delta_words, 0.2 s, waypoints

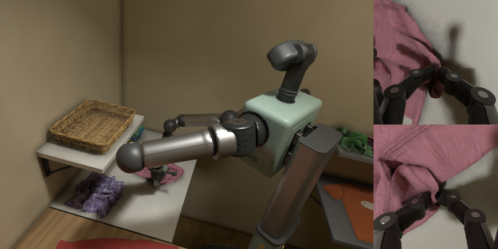R -23 1014 1184, -13 99 -9, -45 2 89, 0, tips 0 -12 145, 23 95 135, 0 4 147, -23 95 136. L -19 968 954, 9 93 36, -24 37 -90, 0, tips 0 10 145, 23 -79 145, 0 -7 148, -23 -83 144. Base. Camera 1833, 7 53 84, 99 -13 0

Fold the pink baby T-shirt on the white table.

R right 1 down 1 tipaway 0 open 1t500528483i500493504m500458467r500495503 L left 1 up 1 ccw 1t500469482i500500500m500545466r500495496 B500500500
